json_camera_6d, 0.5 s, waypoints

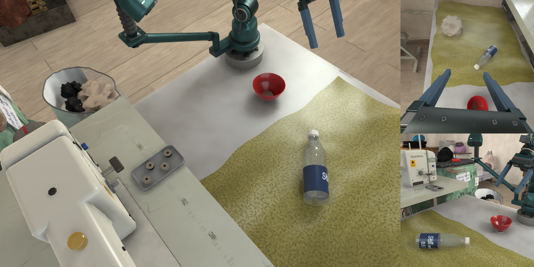R 330 -249 748, 34 90 26, -88 41 -26, 80. Camera 1442, -9 -55 -83
{"arm": {"position": [0.330, -0.249, 0.748], "rotation": [0.339, 0.142, -0.930, -0.876, 0.410, -0.256], "gripper": 0.080}}

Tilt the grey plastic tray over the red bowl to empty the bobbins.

{"arm": {"position": [0.191, -0.121, 0.702], "rotation": [-0.059, 0.212, -0.975, -0.993, -0.112, 0.036], "gripper": 0.080}}
